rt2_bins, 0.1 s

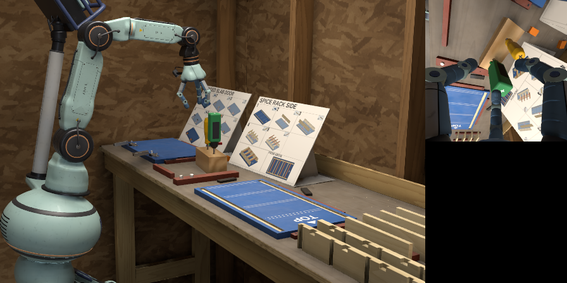R 439 -2 260, 15 0 -99, 98 -15 15, 63, tips 0 -40 147, 34 20 146, -34 20 147. Base. Camera -548 -1992 548, 46 87 -19, 88 -47 0

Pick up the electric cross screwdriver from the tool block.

0 135 119 128 128 136 127 141 128 128 128 128 128 128 128 128 128 128 128 128
